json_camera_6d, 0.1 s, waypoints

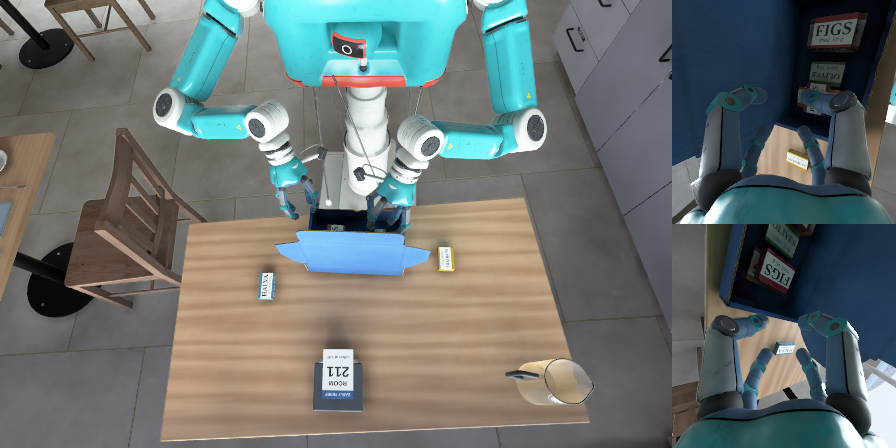R -80 -39 877, 29 81 51, -46 59 -67, 48, tips 0 -31 123, 29 0 123, 0 30 123, -30 0 123. L 103 1 835, -28 78 56, -66 -58 48, 51, tips 0 33 123, 33 0 124, 0 -32 123, -33 0 123. Base. Camera 918, -9 -42 -90
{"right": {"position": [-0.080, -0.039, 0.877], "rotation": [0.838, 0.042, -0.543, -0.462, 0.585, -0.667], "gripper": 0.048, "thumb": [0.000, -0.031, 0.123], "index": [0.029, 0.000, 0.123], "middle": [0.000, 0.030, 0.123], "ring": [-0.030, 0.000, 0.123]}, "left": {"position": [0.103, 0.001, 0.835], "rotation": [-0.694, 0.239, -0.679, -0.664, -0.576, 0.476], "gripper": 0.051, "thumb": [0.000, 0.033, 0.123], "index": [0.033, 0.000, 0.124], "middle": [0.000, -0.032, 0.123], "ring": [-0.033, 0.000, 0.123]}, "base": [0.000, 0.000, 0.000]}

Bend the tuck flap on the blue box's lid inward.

{"right": {"position": [-0.072, -0.017, 0.889], "rotation": [0.791, 0.145, -0.594, -0.572, 0.521, -0.634], "gripper": 0.041, "thumb": [0.000, -0.029, 0.122], "index": [0.028, 0.000, 0.123], "middle": [0.000, 0.028, 0.123], "ring": [-0.028, 0.000, 0.123]}, "left": {"position": [0.106, -0.009, 0.819], "rotation": [-0.635, 0.210, -0.743, -0.653, -0.660, 0.372], "gripper": 0.041, "thumb": [0.000, 0.030, 0.122], "index": [0.028, 0.000, 0.123], "middle": [0.000, -0.027, 0.122], "ring": [-0.028, 0.000, 0.122]}, "base": [0.000, 0.000, 0.000]}
